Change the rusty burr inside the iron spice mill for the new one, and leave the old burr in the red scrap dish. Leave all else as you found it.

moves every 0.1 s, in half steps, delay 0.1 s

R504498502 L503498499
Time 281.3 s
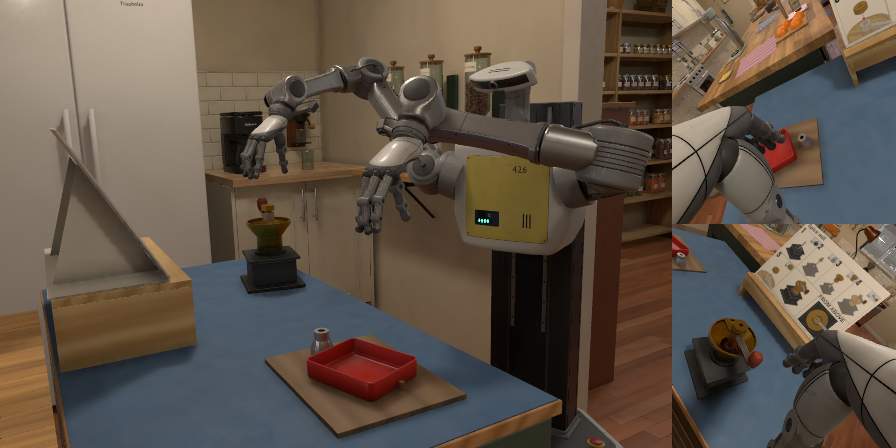C512 R458537627500600500437500422104t509490633i525612635m507613635r489613631e530475711 L521549503500600500562500578104t509510633i525388635m506387635r489387631e618525493

B502504497
L504498502 B506514490
B511528480
R506494492 B516541472
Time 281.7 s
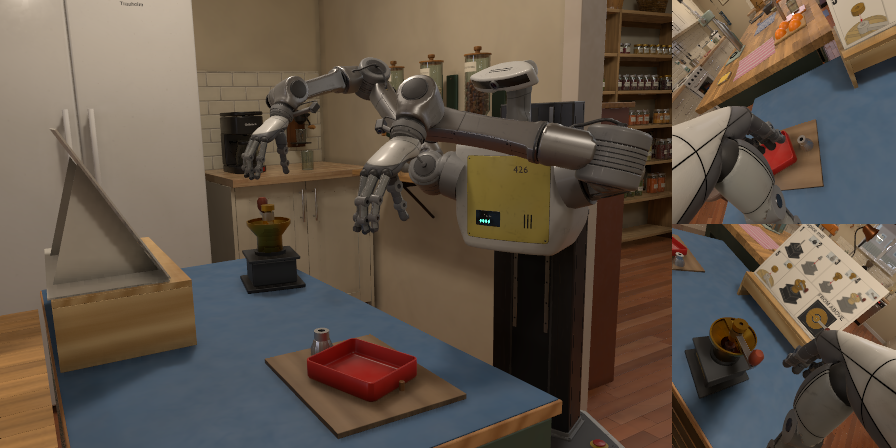C512 R459538627501600500436500423104t509490633i525612635m507613635r489613631e532475710 L519549502500600500564500577104t509510633i525388635m507387635r489387631e618525491

R508494493 B521550466
B523554462
B523553462
B520549465
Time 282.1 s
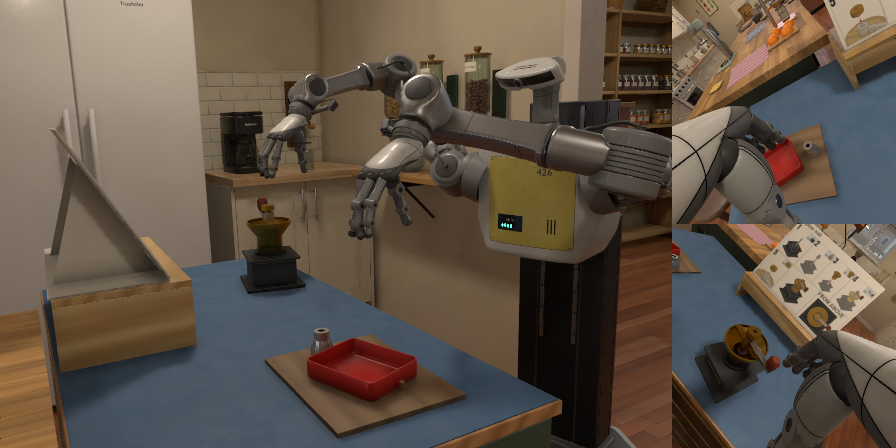C512 R471537622500600500428500430104t509490633i525612635m507613635r489613631e550475699 L518549492500600500572500570104t509510633i525388635m506387635r489387631e614525473

B517541471
B512529479
B506515489
hold
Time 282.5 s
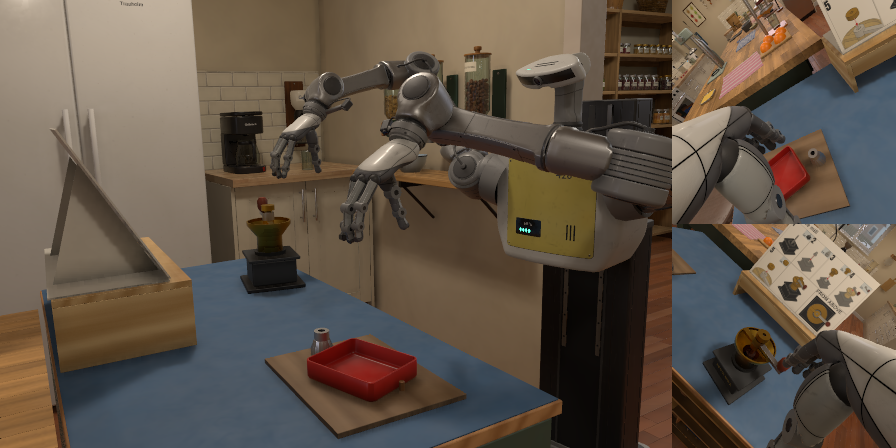C512 R478537619500600500423500436104t509490633i525612635m507613635r489613631e565475689 L515549485500600500577500564104t509510633i525388635m506387635r489387631e608524459

hold
hold
hold
hold
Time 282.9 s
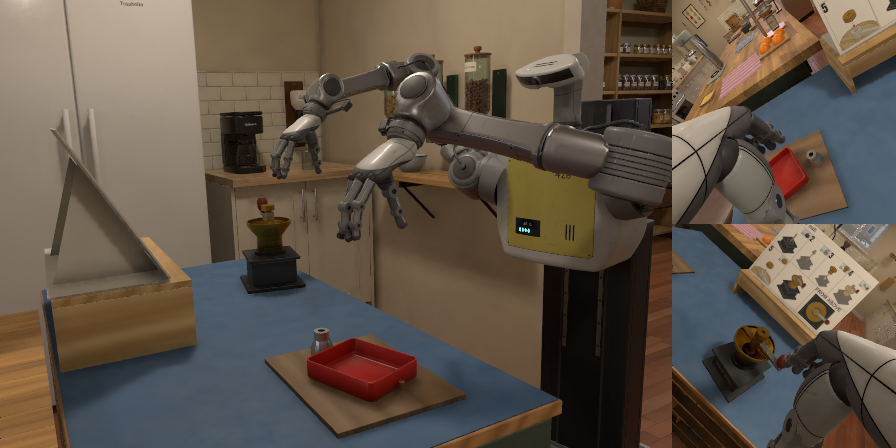C512 R478537621500600500423500436104t509490633i525612635m507613635r489613631e566475688 L515549487500600500577500564104t509510633i525388635m507387635r489387631e608524458

hold
hold
hold
hold
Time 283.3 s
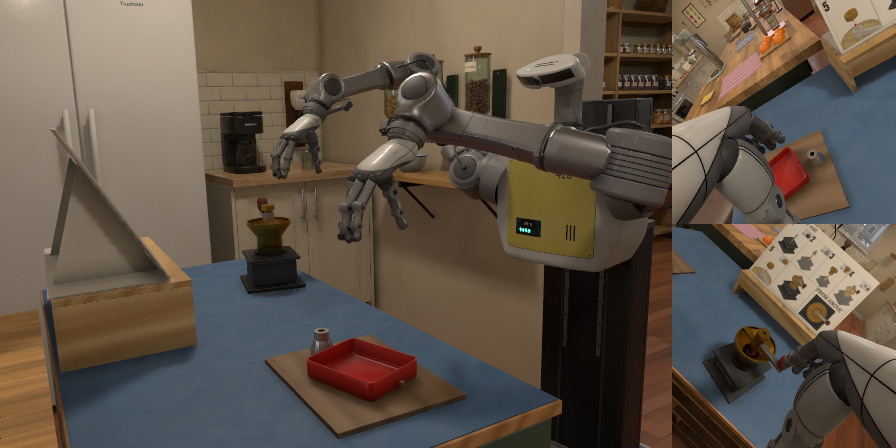C512 R478537620500600500423500436104t509490633i525612635m507613635r489613631e566475688 L515549486500600500577500564104t509510633i525388635m506387635r489387631e608525458

hold
hold
Rr499489501
Rr499455493
Ri501500500r500437468
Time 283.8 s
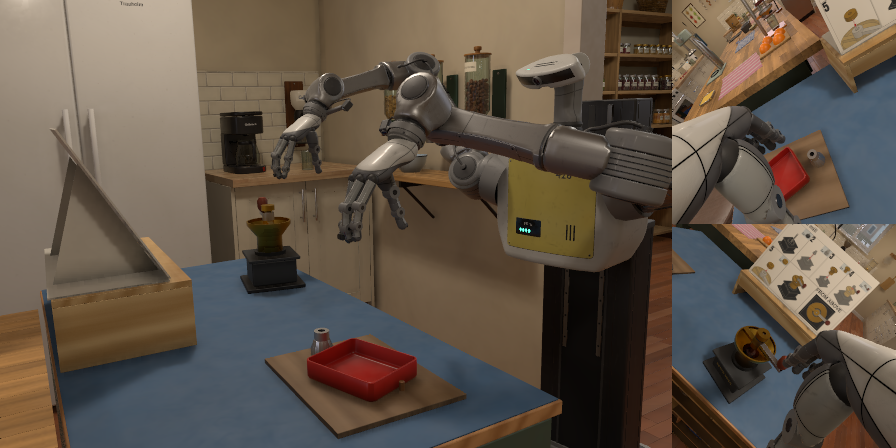C512 R478537620500600500423500436104t509490633i525612635m507613635r488606632e566475688 L515549486500600500577500564104t509510633i525388635m506387635r489387631e608525458

Rr501447444
Rr502476450
hold
Rr500500492
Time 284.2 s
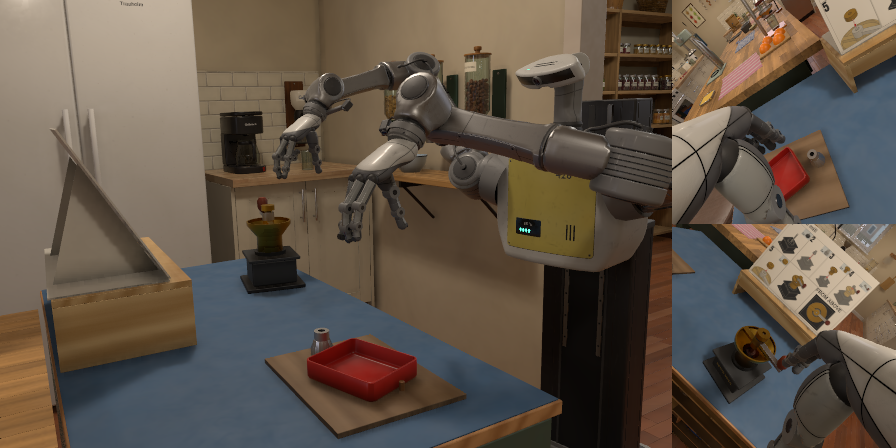C512 R478537620500600500423500436104t509490633i526612635m507613635r489543576e566475688 L515549486500600500577500564104t509510633i525388635m506387635r489387631e608525458

Rr500500497
R502496499
R499492489493500502500
R493484475485498508500
R487472459475496513500e487518515
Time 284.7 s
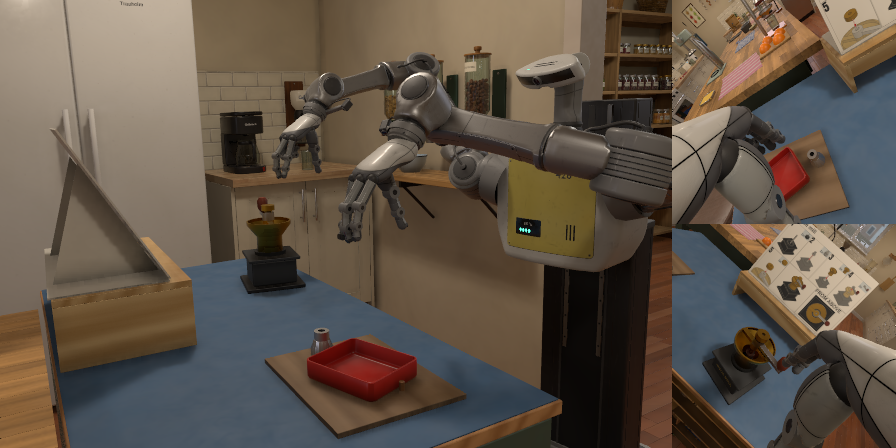C512 R478537619500600498423499436104t509490633i526612635m507613635r489543571e565476689 L515549486500600500577500564104t509510633i525388635m506387635r489387631e608525458

R483456447466496517500e484524518
R477442437457498518500e478534525
R472426433447502522500e470544529
R466412433441506524500e464550529
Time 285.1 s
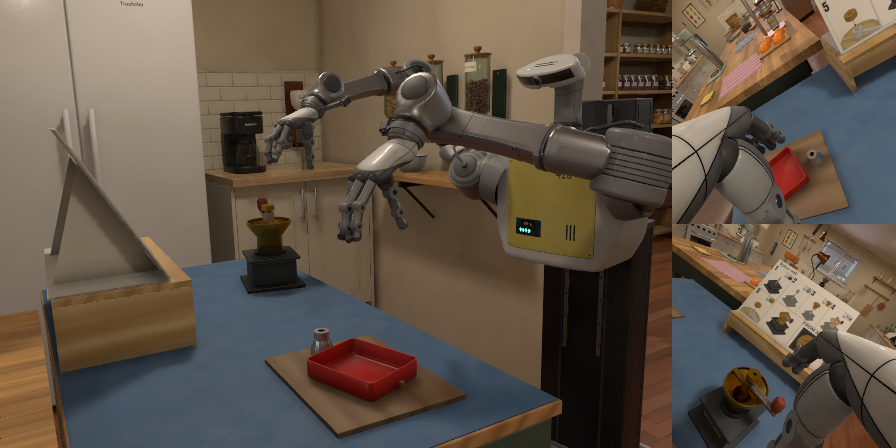C512 R473528607489596475426475438104t509490633i526612635m507613635r489543571e563481692 L515549486500600500577500564104t509510633i525388635m506387635r489387631e608525458

R464398439437510523500e458556527
R461392450433518520500e451560523
R456392466433524515500e444564519
R453402477434530509500e436566510
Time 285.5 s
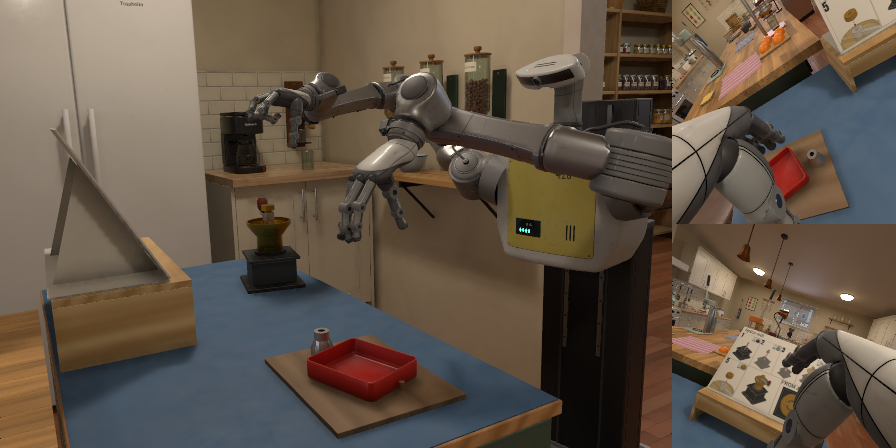C512 R464506593472573438429441463104t509490633i526612635m507613635r489543571e555491698 L515549486500600500577500564104t509510633i525388635m506387635r489387631e608525458

R449424489442536499500e429564499
R450446491450538491500e422560487
R457474491460538481500e422554476
R467504484471536472500e423544466
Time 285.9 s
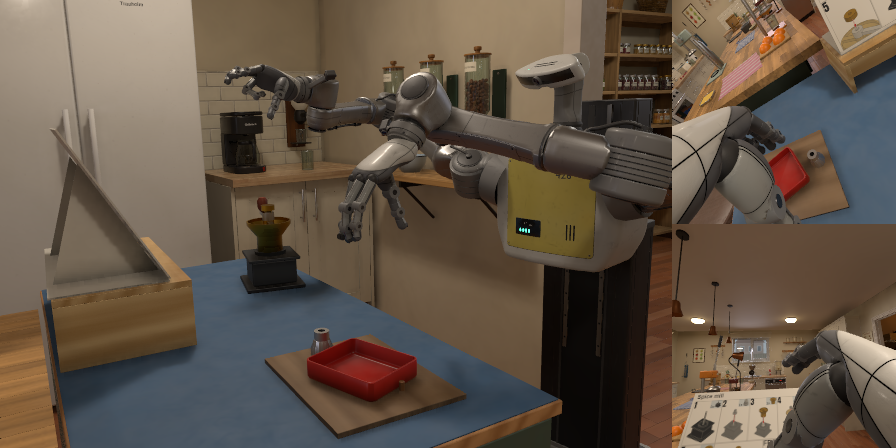C512 R452489590454543422425434508104t509490633i526612635m507613635r489543571e542503698 L515549486500600500577500564104t509510633i525388635m506387635r489387631e608525458

R482528476486534464500
R497548468500530460500
R509568465515526457500e432514442
R509584476533522454500
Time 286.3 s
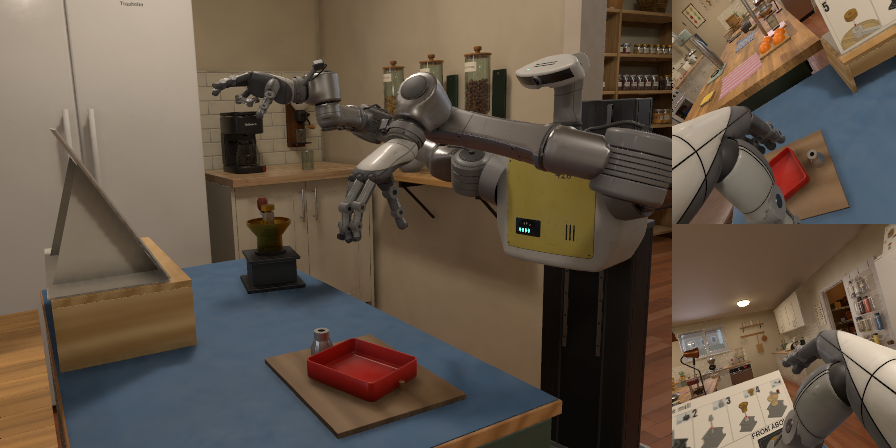C512 R446494586447546428417457534104t509490633i526612635m506613635r489543571e528511691 L515549486500600500577500564104t509510633i525388635m506387635r489387631e608525457

R511594493552516451500
R515598507564508448500e452494437
R528584511565498451500e461488442
R540566512562490454500e468486446
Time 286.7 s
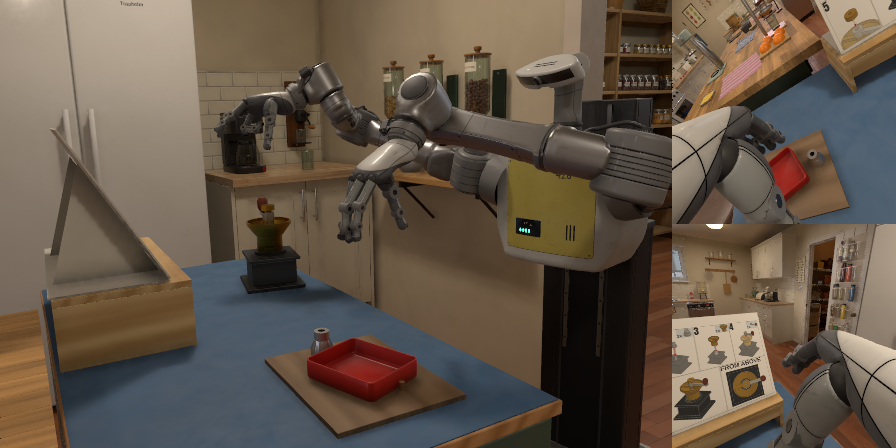C512 R448515584462581455409476534104t509490633i526612635m506613635r489543571e517511679 L515549486500600500577500564104t509510633i525388635m506387635r489387631e608525458

R545550511554488460500e475486453
R543534511545488468500e481486461
R538520507535488475500
R525508506522492482500
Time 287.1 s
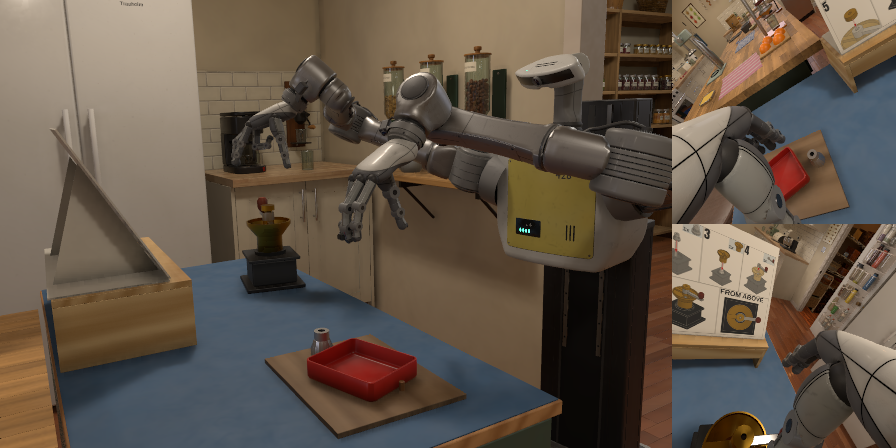C512 R458528588491599490402494520104t509490633i526612635m506613635r489543571e513507671 L515549486500600500577500564104t509510633i525388635m506387635r489387631e608525458

R515502505511496491500
hold
R504498499
hold
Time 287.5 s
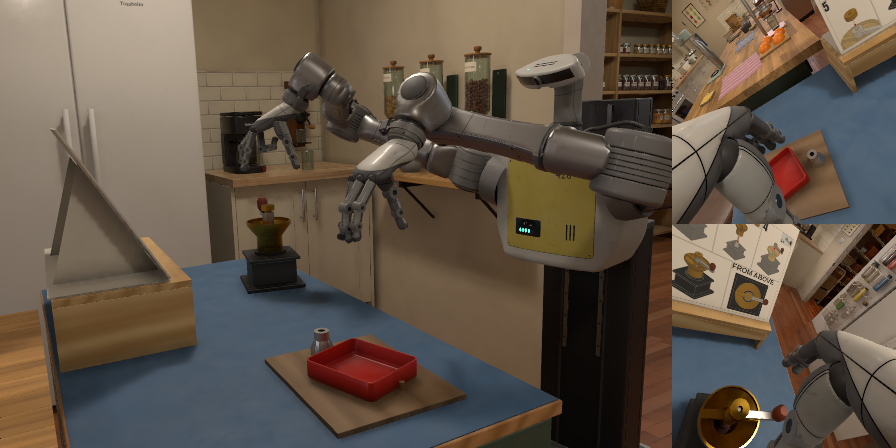C512 R462530590500600500401500516104t509490633i526612635m506613635r489543571e512507668 L515549486500600500577500564104t509510633i525388635m506387635r489387631e608524458

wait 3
R504496499
hold
R504496499
R504496499
hold
R504498499t500503501i500498501m500499500 L504498499
R502512494t501507501i500495501m500495500 L519498491500498500500
R499528489t502510500i500491500m500492500 L537498482500494500500
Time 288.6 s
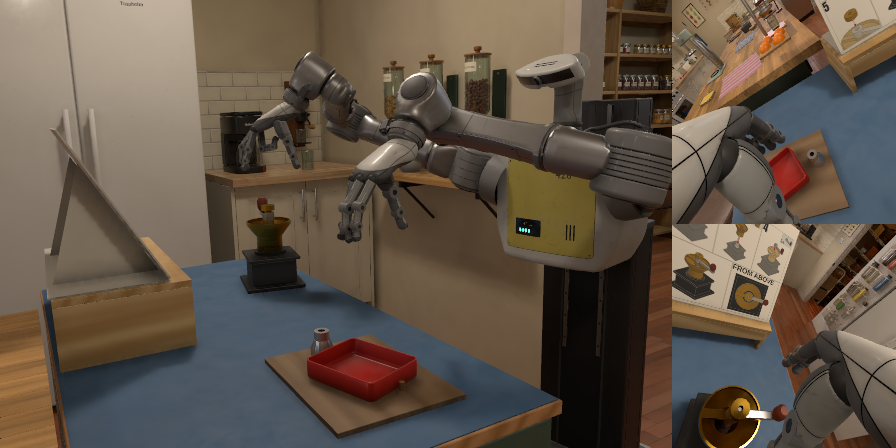C512 R462530589500600500401500516104t509490633i526612635m506613635r489543571e512507668 L515549486500600500577500564104t509510633i525388635m506387635r489387631e608524457

R496544480t502510500i500492499m500490500 L559496470500490500500
R495552475500500500500t502509500m500489500 L577496461500488500500
R496548480t501509500i500495499m500489500 L589496454500488500500e573500459
R498536485500500500500t502510500i500492500m500489500 L592496453500486500500e586472464
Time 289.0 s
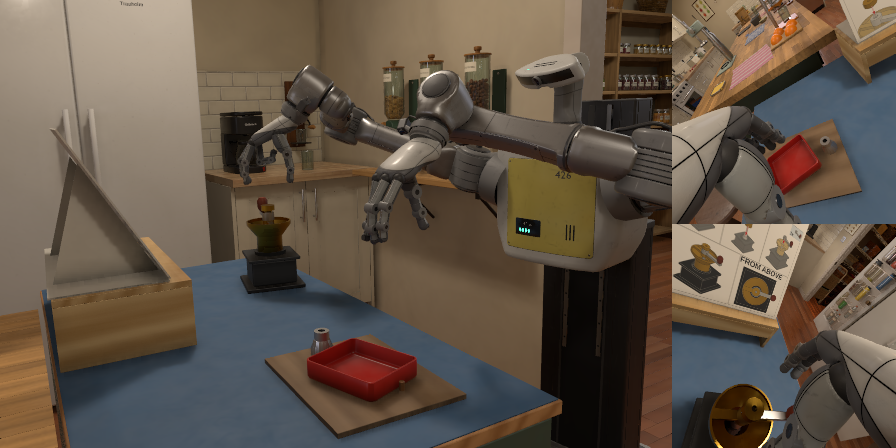C512 R460539586500600500401500515082t511503634i526601635m506601635r489543571e510509666 L526549480500600500573500569104t509510633i525388635m506387635r489387631e617525452

R500520492t502510500i500490500m500489500 L594494453501486498500e589468468
Rt502510500i500489500m500489500 L594494453501486498500e588482472
Rt502510500i500490500m500489500 L594496453501486498500
Rt501509500i500489500m500495500 L594498451501484498500
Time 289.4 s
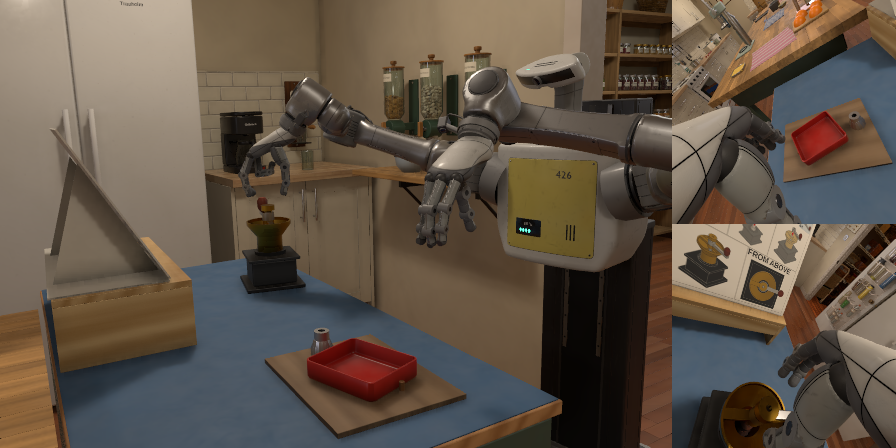C512 R460544584500600500401500515058t513515634i526590635m506587635r489543571e508511665 L545548470499600500565501576104t509510633i525388635m506387635r489387631e637521444

Rt500502500i500495500m500495500 L594498451501484498500
Rt500502500i500495500m500496500 L594496451501486498500
Rt500502500i500499500m500498500 L591496455501486498500
Rt501519496i499491498m500492497r500500498 L584496459501488498500
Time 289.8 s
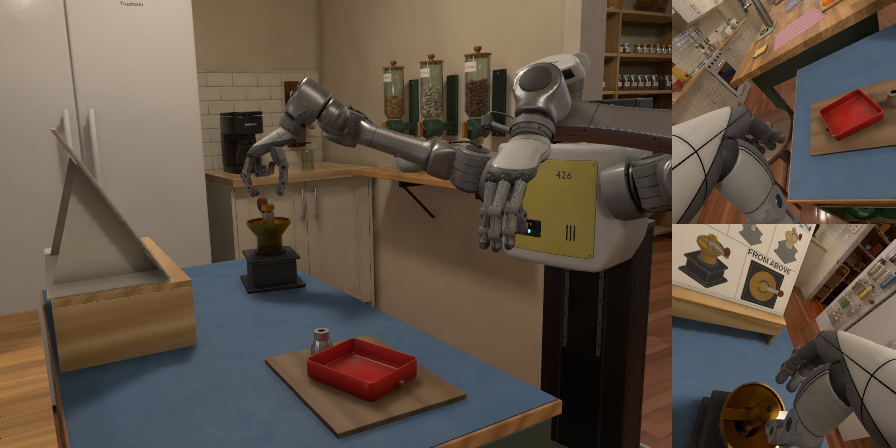C512 R460544584500600500401500515042t514521634i526581635m506579635r489543571e508511665 L565548460500600500557500582104t509510633i525388635m506387635r489387631e657520440

Rt500501500i500498500m501500500r500500501 L567496466501490498500
Rt500508498i500495499m500495499r501500500 L547496475500492500500
Rt498492501i501503501m500503501r500500501 L525498487
Rt499495501i500502501m500502501
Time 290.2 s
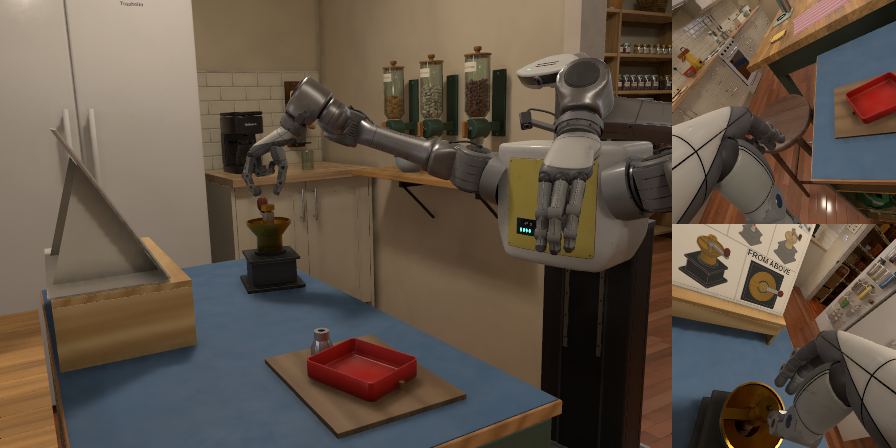C512 R460544584500600500401500515030t515529633i525576635m507576634r489543571e508511665 L579548452500600500550500587104t509510633i525388635m506387635r489387631e673520441

hold
hold
Rt500499500
hold
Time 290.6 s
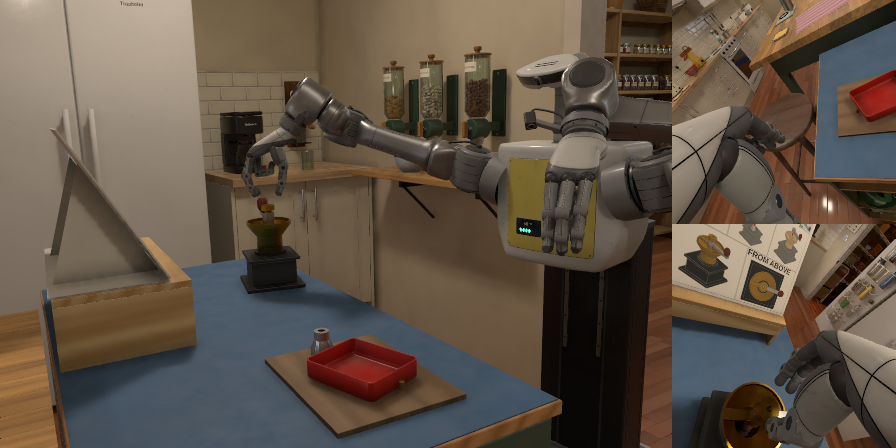C512 R460544584500600500401500515037t514524634i525578636m507577635r489543571e508511665 L580548452500600500550500587104t509510633i525388635m506387635r489387631e674519441

L504498501
L506498502
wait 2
L502498501
hold
R502506501
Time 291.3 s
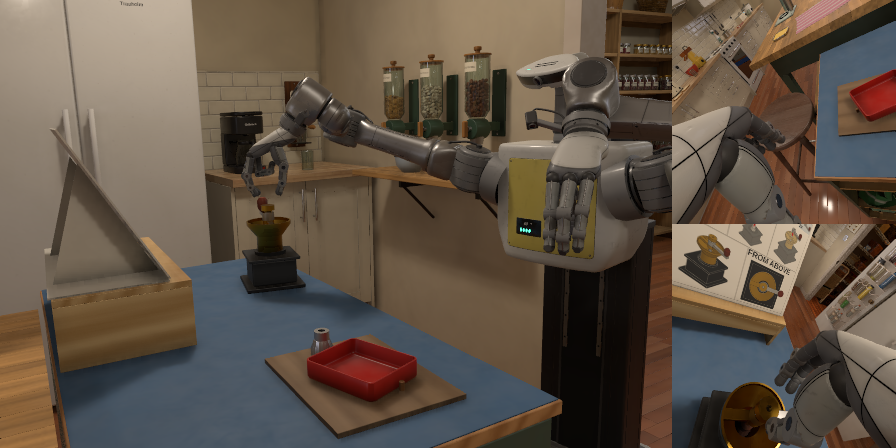C512 R460544584500600500401500515037t514524634i525578636m507577635r489543571e508511665 L580548452500600500550500587104t509510633i525388635m506387635r489387631e674519441

R501526502
R501540502
R502538501
R502526501
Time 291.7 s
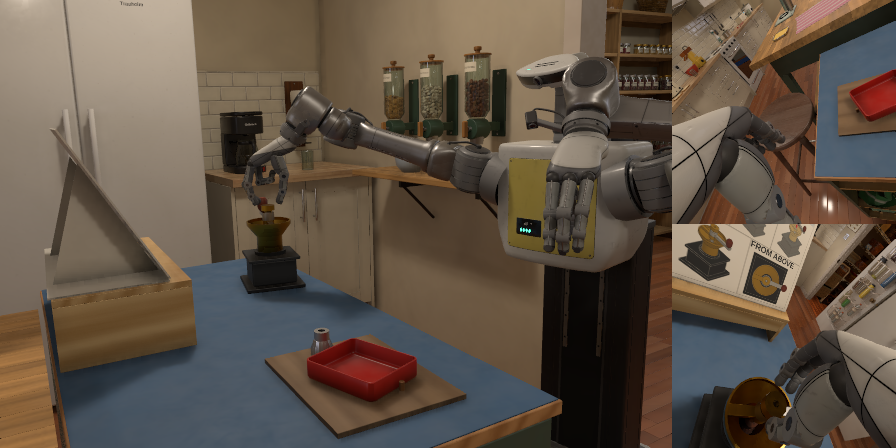C512 R460550584500600500401500515037t514524634i525578636m507577635r489543571e508512666 L580548452500600500550500587104t509510633i525388635m506387635r489387631e674519441

hold
hold
hold
Rt500502500i500496500m500497500
Rt501506501i500493500m500493500
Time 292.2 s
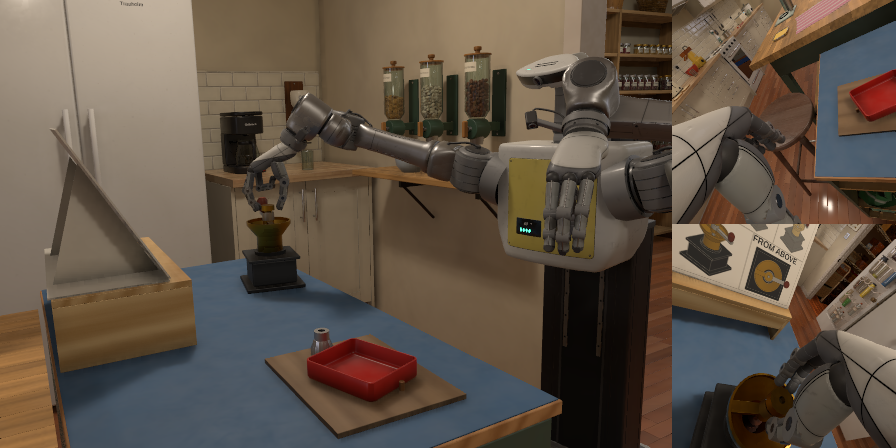C512 R460553584500600500401500515037t514524634i525577636m507577635r489543571e508513667 L580548452500600500550500587104t509510633i525388635m506387635r489387631e674519441

Rt501509501i500490500m500490500
Rt502510500i500494500m500495500
Rt500501499i500498499m500499499
Rt501509497i499495498m500495498r500500499
Rt502518494i498490497m500490496r500500497
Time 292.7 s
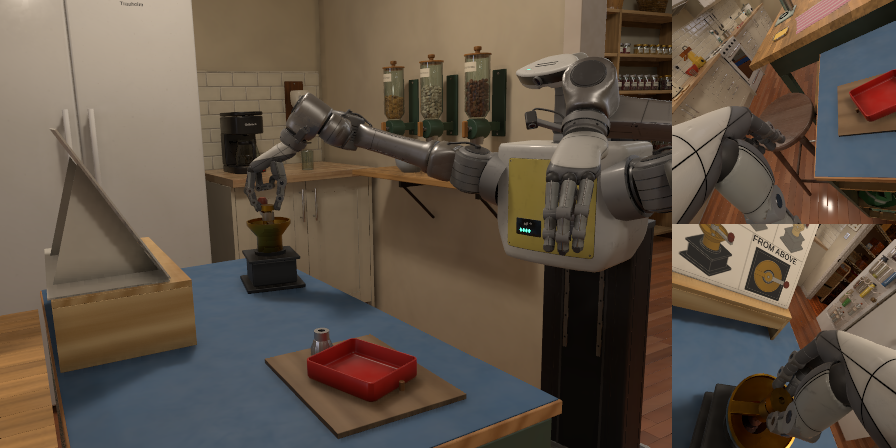C512 R460552584500600500401500515026t515529635i526571636m507572636r489543571e508513667 L580548452500600500550500587104t509510633i525388635m506387635r489387631e674519441

Rt502525492i498487496m499487495
R502498501500478500500t502524492r500500497e509494513
R502498501500436500500t502524492i498487496r500500497
R504498501500404500500t502524492r500500497
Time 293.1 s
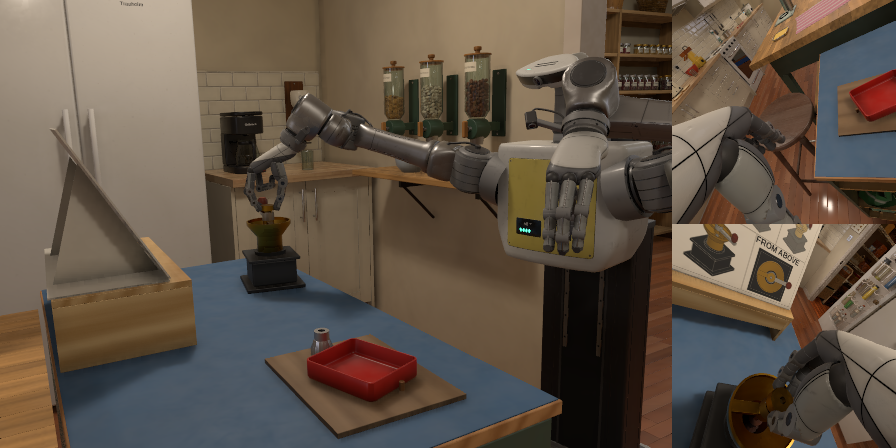C512 R460553584500600501400500509023t515531634i526570635m506570635r489543568e509513668 L580548452500600500550500587104t509510633i525388635m506387635r489387631e674519441

R503498503498390499500t502524492r500501497
R502498501498388499500t502523492r500501497
R502498501498390499500t502523492r500501497
R502496501498410501500t501513497i499493499m500493498r500500499
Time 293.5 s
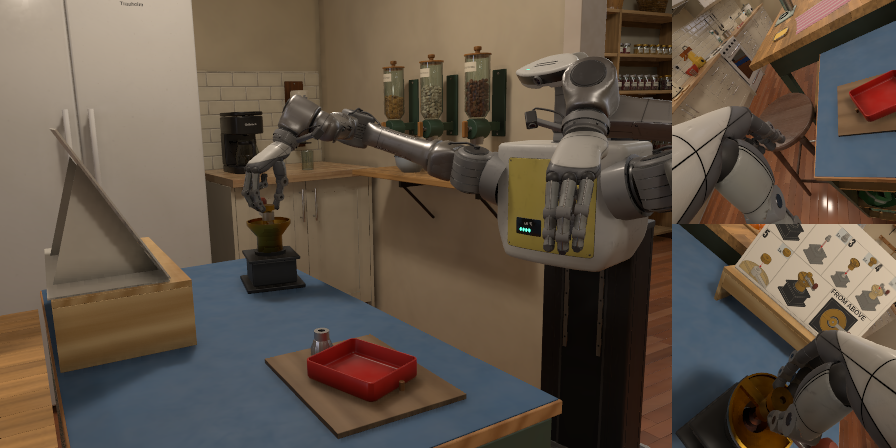C512 R460553584500600502422501438023t515531634i525570635m506570635r489544564e517513680 L580547452500600500550500587104t509510633i525388635m506387635r489387631e674519441

R502496499496452501500t500501500i500499500m500499500r500499502
Rt500500499i500501500m500501500
Rt500500499
Ri500502500m500501500
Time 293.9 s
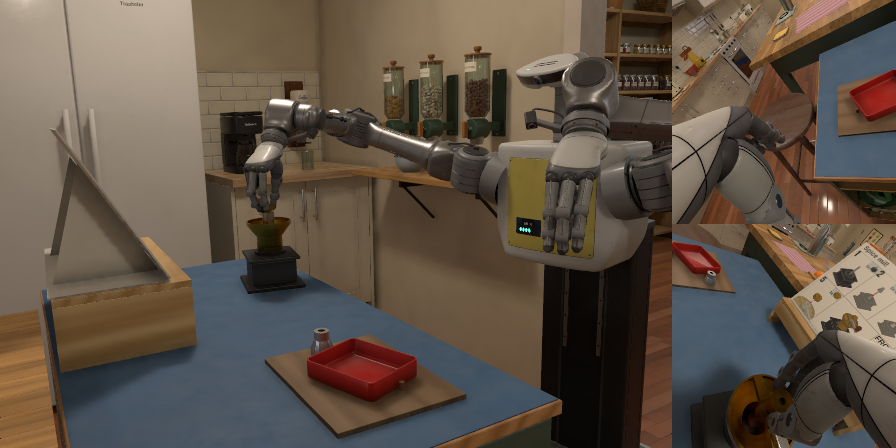C512 R460553584500600500453500412026t515528634i526571636m506571635r489543564e518513681 L580548452500600500550500587104t509510633i525388635m506387635r489387631e674519441

R502498501t500501500m500502500
Rt500497500i500505500m500505500
Rt499493500i500508500m500508500r500500503
Rt498491500i500508500m501508500r500500504
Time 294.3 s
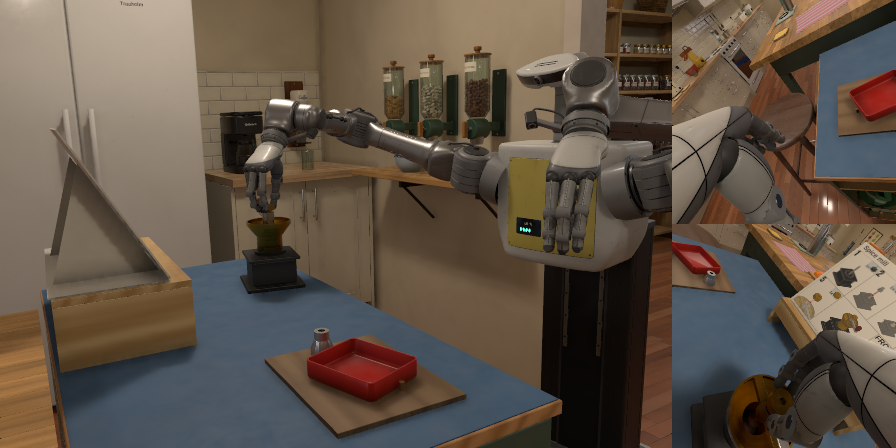C512 R460553584500600500453500412032t515526634i526574635m506575635r489543565e518513681 L580548452500600500550500587104t509510633i525388635m506387635r489387631e674519441

Rt499494500r500500505
Rt500498500
Ri500501500r500500502
R502498501502520501500
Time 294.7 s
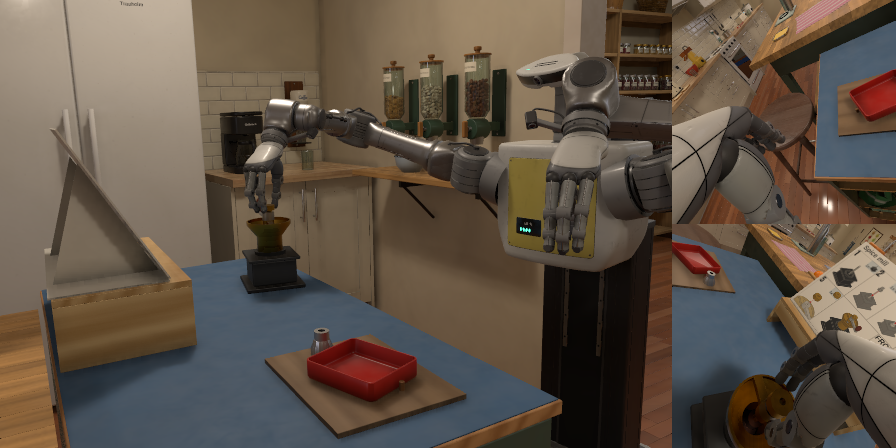C512 R460553584500600500453500412046t513519634i526581636m507581635r489543570e518513681 L580548452500600500550500587104t509510633i525388635m506387635r489387631e674519441

R502498501502558501500
R504498501500570500500
R504496499499542502500
hold
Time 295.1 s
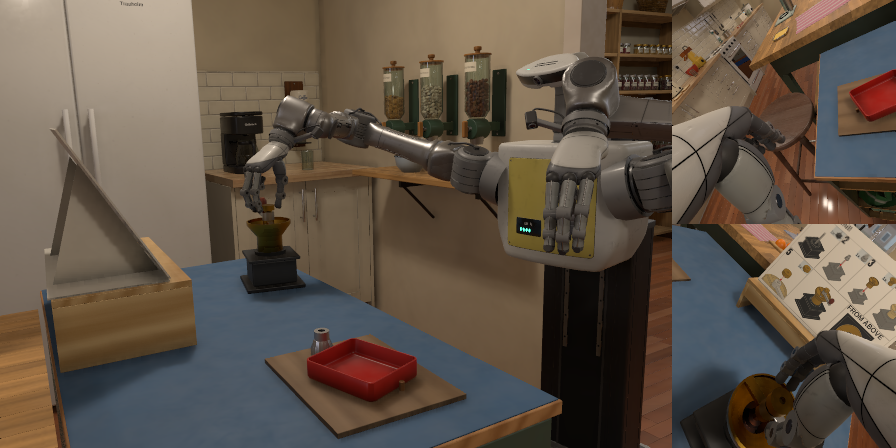C512 R460553584500600500425500434046t514520634i526581636m507581635r489543571e518513681 L580548452500600500550500587104t509510633i525388635m506387635r489387631e674519441

hold
hold
R501500530
R501500551
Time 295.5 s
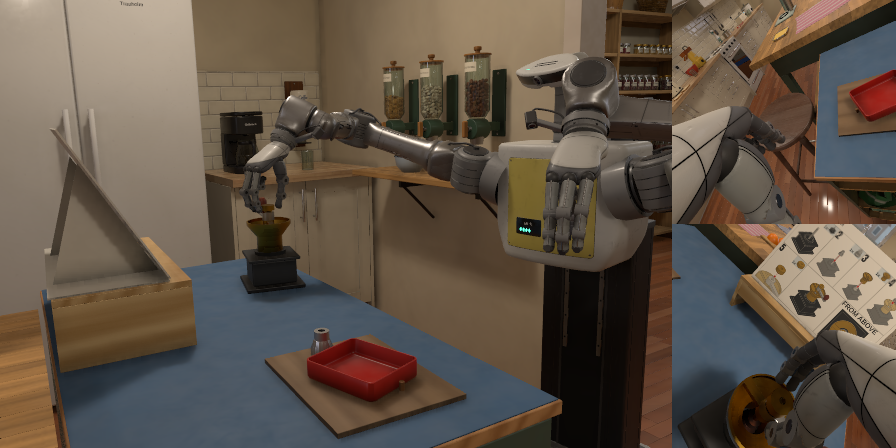C512 R460553584500600501424500435046t514520634i526582636m507581635r489543571e517513680 L580548452500600500550500587104t509510633i525388635m506387635r489387631e674519441

R512498522
R525498478
R538498459i500493499
R549496463i500492499
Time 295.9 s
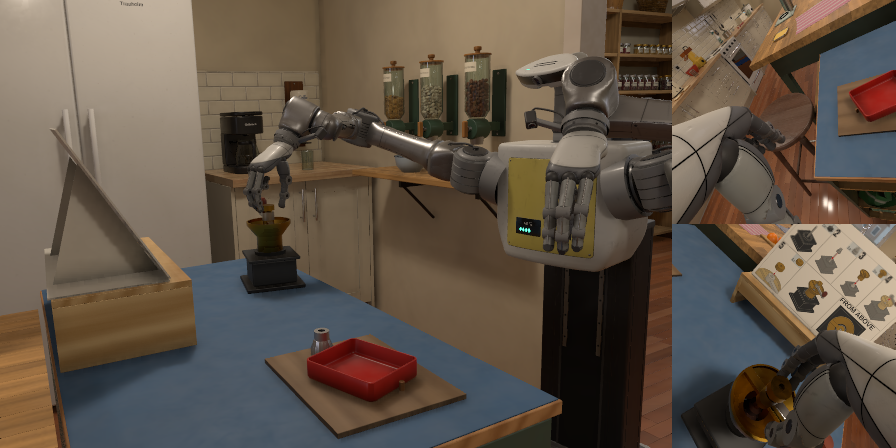C512 R462553586499600500423500436049t514520634i526586636m506583636r489543571e520512684 L580547452500600500550500587104t509510633i525388635m506387635r489387631e674519441

R557496486
R557496513i500500501m501492498 L506496502500500500500
R540498539i500502500m500491498
R518498551m499491498 L501498502
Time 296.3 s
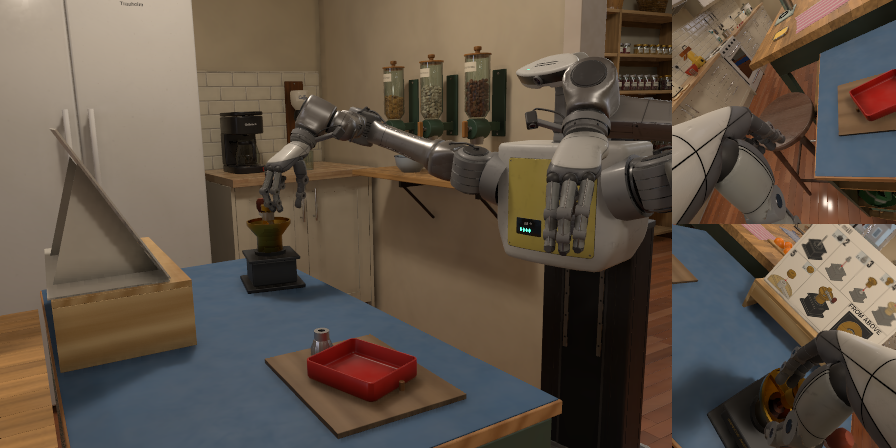C512 R473553585499600501424500435046t514520634i525580636m508584635r489543571e521512685 L581548452500600500550500587104t509510633i525388635m506387635r489387631e674519441

R489498551i500501500
R464502543
R452502527
R450500514m500502501
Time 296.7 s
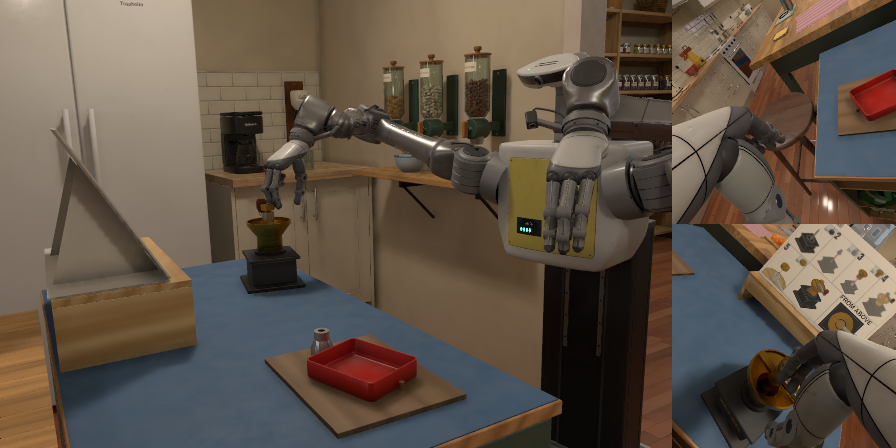C512 R469553595500600500424500435043t514520634i526580635m507577634r489543571e528510691 L581548452500600500550500587104t509510633i525388635m506387635r489387631e674519441

R453498490m500504501
R463500464i500508500m500504501
R491500447i501511501e462504461
R520500441500500500500i503512501
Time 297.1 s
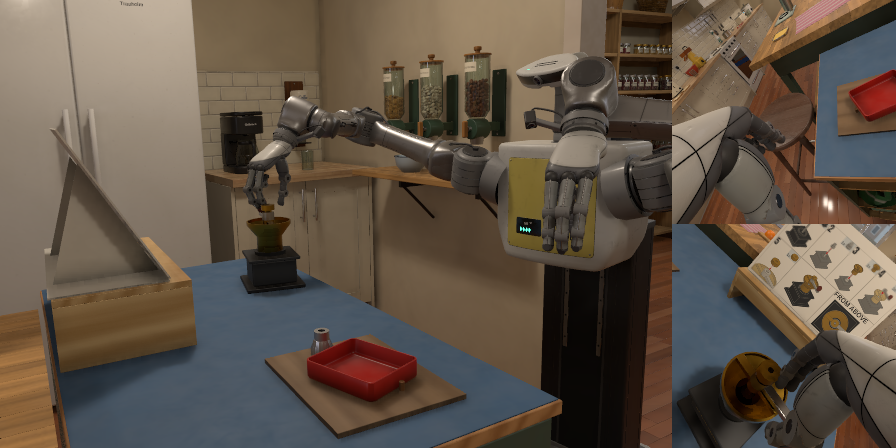C512 R459553593500600500423500436043t514520634i523576634m507581635r489543571e523512687 L580547453500600500550500587104t509510633i525388635m506387635r489387631e674519441

R546496445i503507501
R553496462i503499500
R555496490i500497500
R554496516i499495500m500493499
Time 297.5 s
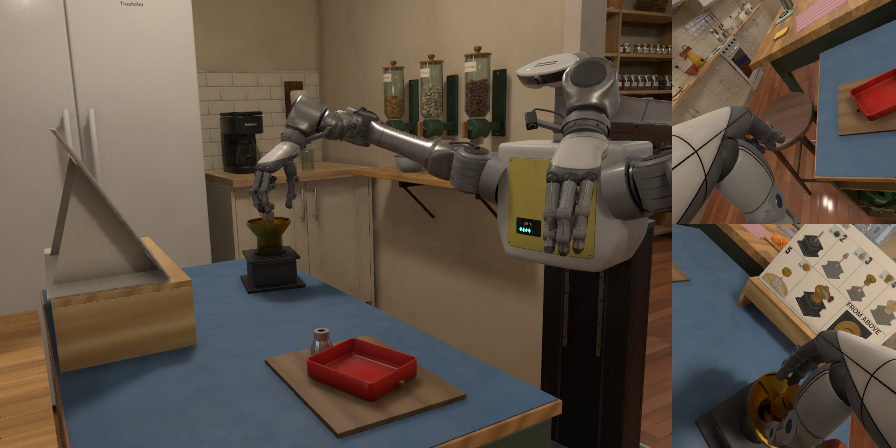C512 R467553583500600500423500436051t514520634i527586636m507587636r489543571e519512682 L581548452500600500550500587104t509510633i525388635m506387635r489387631e674519441

R538496539i499496500m500492499
R518498551
R489498551m499495499
R466502544
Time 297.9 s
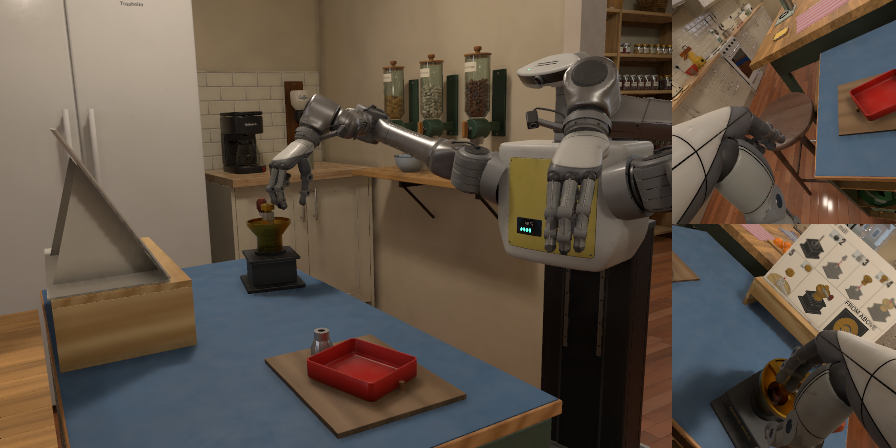C512 R474552590499600500424499435045t514520634i526582636m508580635r489543571e526510689 L581547452500600500550500587104t509510633i525388635m506387635r489387631e674519441

R451502529m499499500
R448500513m499502500
R453500490m500504500
R464500466i500508501m500504501
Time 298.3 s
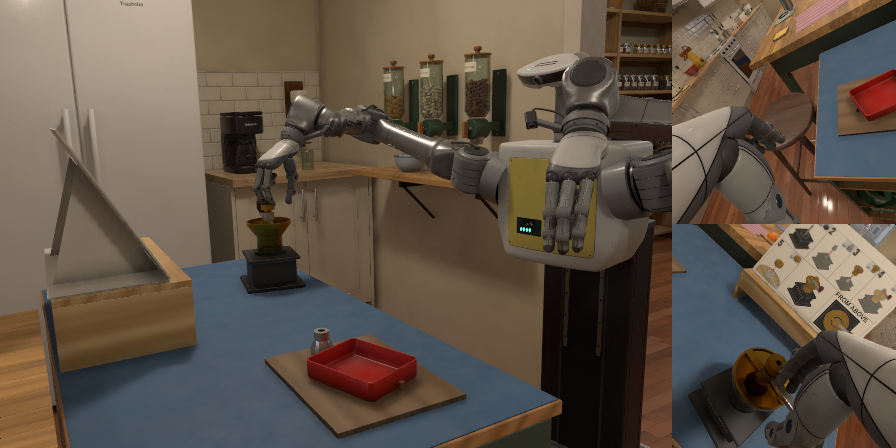C512 R463552596500600500424500436041t514520634i525575635m506578634r489543571e527510690 L580547452500600500550500587104t509510633i525388635m506387635r489387631e674519441

R490500449i501512501
R520500441i502514502
R545498442i503510501
R554496460i503500500
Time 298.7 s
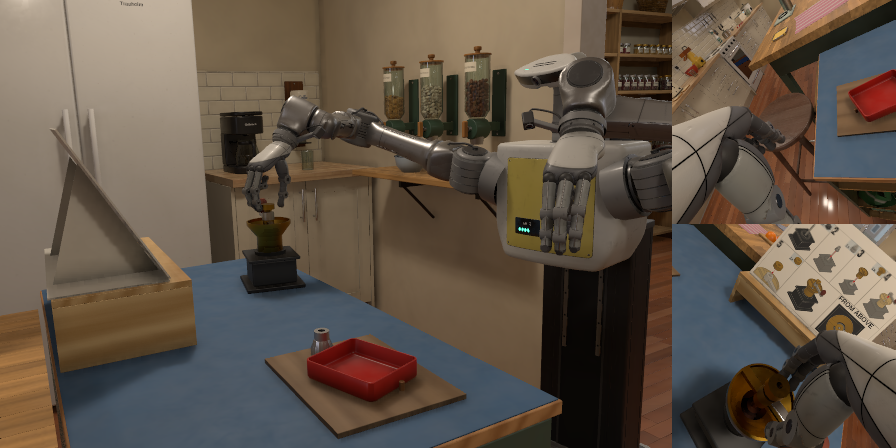C512 R462553586500600500423501436049t514520634i525587636m506583636r489543571e520512684 L580548452500600500550500587104t509510633i525388635m506387635r489387631e674519441

R557494490i501497500m501496499
R555496517i500495500m501493499
R538496539m500493498
R516498551i499497500m499495499
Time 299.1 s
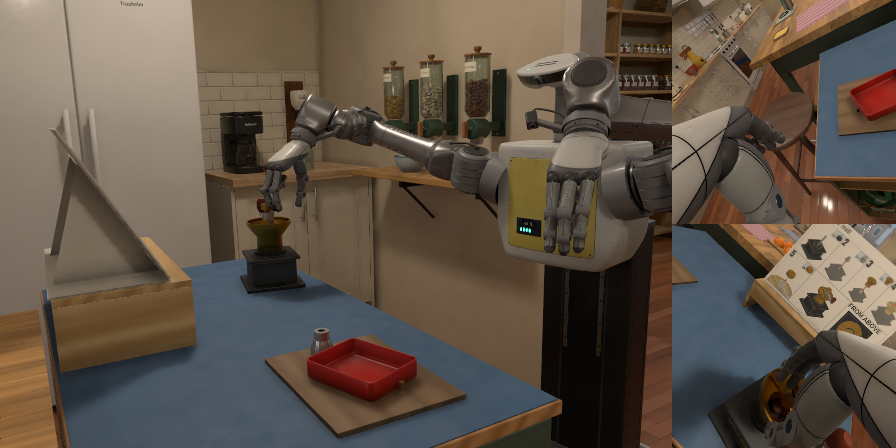C512 R473552585500600500424500435047t514520634i526583636m507582636r489543571e521511685 L581548452500600500550500587104t509510633i525388635m506387635r489387631e674519441

R487498548m499497499
R466502542
R451502529m499500500
R449502516
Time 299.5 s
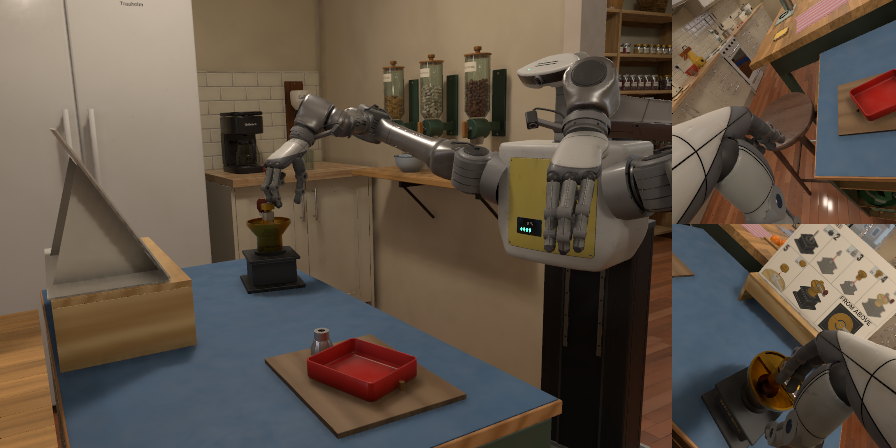C512 R469552594500600500424500435044t514520634i525581636m507578634r489543571e528510691 L581548452500600500550500587104t509510633i525388635m506387635r489387631e674519441

R453500490i500504500m500503501
R462500466i501508501
R490500449i502512501e464504462
R520500441i503515501
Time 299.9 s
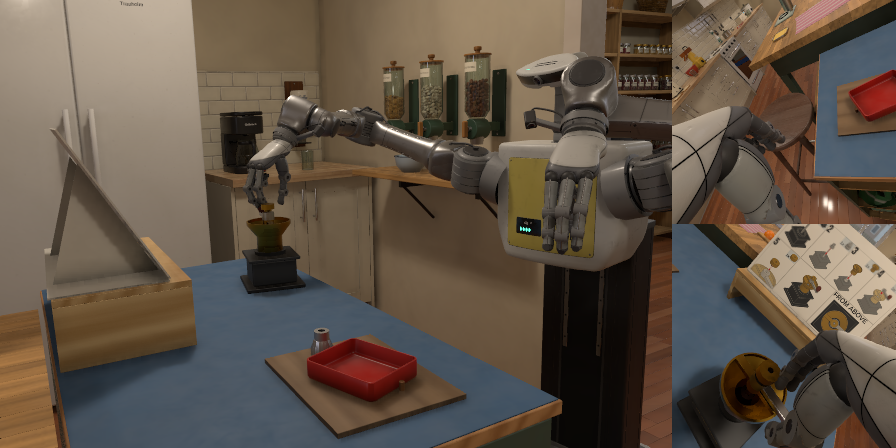C512 R459552593500600500423500436042t514520634i523574634m507581635r489543571e523512687 L580547453500600500550500587104t509510633i525388635m506387635r489387631e674519441

R546496445i503509500
R553494462i502500500
R557494490i500496500
R554496516i499495500m500493498
